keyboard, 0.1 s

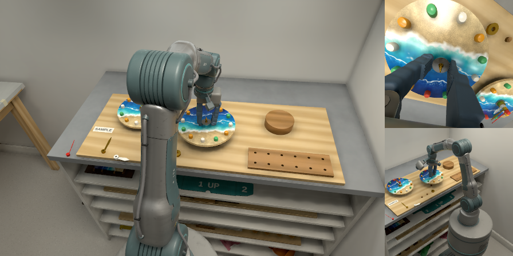R -1 709 745, -8 100 -1, -100 -8 4, 34. Base. Camera 789, -4 71 71, 100 5 0

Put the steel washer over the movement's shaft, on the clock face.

> z10
